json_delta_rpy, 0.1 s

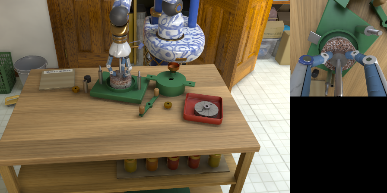R 477 -284 94, 1 -1 -100, 95 -31 1, 35, tips 0 -24 146, 21 13 146, -23 13 147. Base. Camera 1572 -287 761, -80 8 -59, 9 100 2

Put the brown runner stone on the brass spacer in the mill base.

{"arm": {"rotation": {"roll": 0.0, "pitch": 0.0, "yaw": 0.2}, "grip": 0.25, "thumb": {"thumb_x": 0.0, "thumb_y": -1.2, "thumb_z": 0.2}, "middle": {"middle_x": -0.7, "middle_y": 1.4, "middle_z": 0.4}}}
